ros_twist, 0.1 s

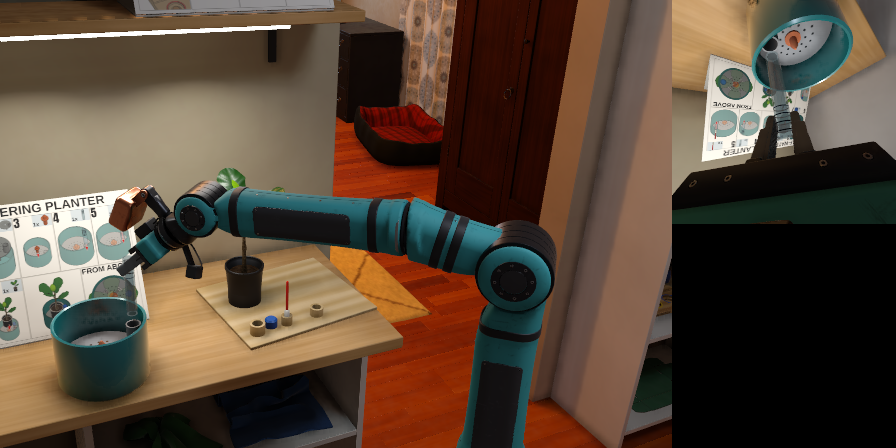R 718 273 1089, 69 28 -67, -38 93 0, 20. Camera -365 990 1779, 57 -71 -42, -77 -64 4

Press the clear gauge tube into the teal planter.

twist: {linear: {x: 0.000, y: 0.000, z: 0.000}, angular: {x: 0.00, y: 0.00, z: 0.00}}
gripper: {position: 0.010}
